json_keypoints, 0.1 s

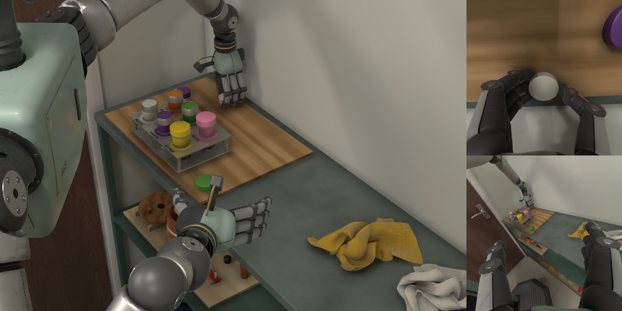R 386 -43 318, 15 94 -30, 97 -19 -13, 126, tips 0 -75 145, 23 74 147, 0 74 147, -23 74 147. L 336 789 28, 0 0 -100, -51 86 0, 45, tips 0 32 145, 23 -28 146, 0 -31 147, -23 -28 147. Base. Camera 481 -1030 1122, -6 81 -58, 100 6 -2
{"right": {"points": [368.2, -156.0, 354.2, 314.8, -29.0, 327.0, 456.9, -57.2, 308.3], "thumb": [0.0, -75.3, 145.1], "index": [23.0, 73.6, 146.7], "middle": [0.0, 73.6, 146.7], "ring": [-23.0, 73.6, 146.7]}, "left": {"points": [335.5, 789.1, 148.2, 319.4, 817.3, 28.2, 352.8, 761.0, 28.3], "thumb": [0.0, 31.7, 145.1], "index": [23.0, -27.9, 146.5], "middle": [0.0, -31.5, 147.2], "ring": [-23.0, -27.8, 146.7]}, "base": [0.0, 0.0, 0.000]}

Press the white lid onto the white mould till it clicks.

{"right": {"points": [368.2, -156.1, 354.0, 314.7, -29.0, 327.0, 456.9, -57.2, 308.4]}, "left": {"points": [335.4, 788.9, 148.2, 323.2, 810.4, 28.1, 348.6, 767.6, 28.2], "thumb": [0.0, 19.3, 141.1], "index": [23.0, -24.9, 145.0], "middle": [0.0, -24.5, 145.2], "ring": [-23.0, -24.4, 145.2]}, "base": [0.1, -0.2, 0.000]}
